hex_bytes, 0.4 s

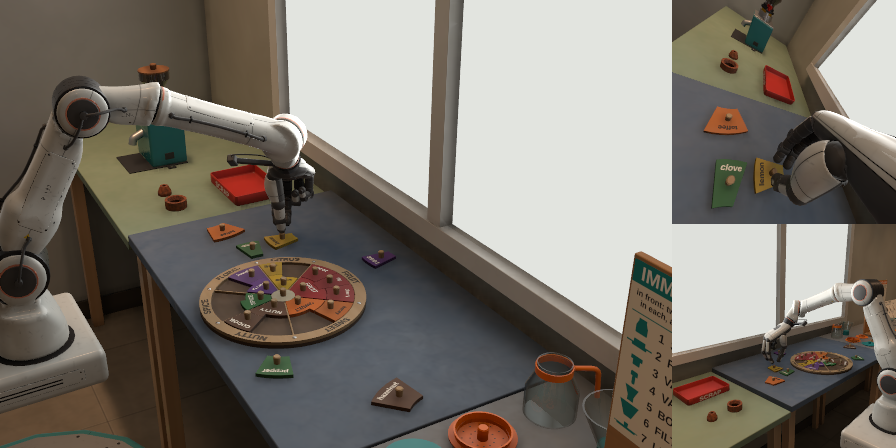R -140 860 1814, 0 100 0, 0 0 100, 16, tips 21 48 176, 34 85 178, 9 85 178, -14 57 94, -30 55 85. Base. Camera 1696, -1 43 90, 100 1 0

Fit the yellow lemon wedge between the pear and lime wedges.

802801918800800800E738008198008007D98008007E6800800800800800800800800800800
